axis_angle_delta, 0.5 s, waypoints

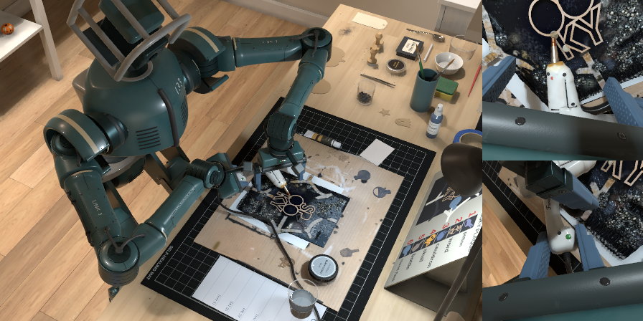R 296 93 66, -2 70 -71, 83 -39 -40, 32. L 374 164 49, 1 1 -100, -56 -83 -1, 110. Base. Camera 999 -739 1345, -43 51 -74, 77 64 0

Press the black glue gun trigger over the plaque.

right position: 0.2 -0.1 0.1; rotation: 0.04 -0.56 -0.83 0.6; gripper: 0.0
left position: 1.5 -0.2 4.8; rotation: 0.10 0.94 0.31 0.3; gripper: 6.6
base: 0.0 0.0 0.0
